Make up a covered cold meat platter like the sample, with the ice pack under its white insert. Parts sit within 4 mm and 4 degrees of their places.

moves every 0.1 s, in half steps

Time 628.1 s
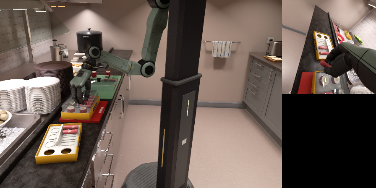C522 R430624517500600501456501410016t520538649i531573650m509573650r487550573e511594582

R482514372497450501500
R484514377497454501500
R486516386496458500500
R488518397496462500500
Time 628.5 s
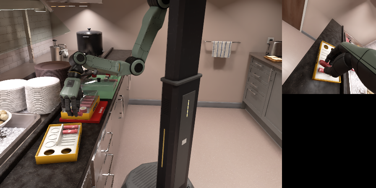C522 R426628490500600501490501400016t520538649i531573650m509573650r487550573e494587568

R489518407497464501500
R491526419497470501500i500499500m499497499
R491536434497476501500
R494542456497484501500
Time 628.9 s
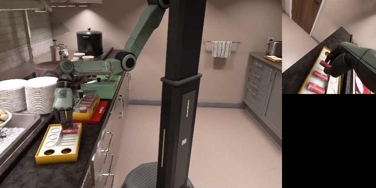C522 R424634473501600501514500401016t520538649i531574650m508573650r487550573e482576555

R497540482
R499528497
R499510502499500502500
hold
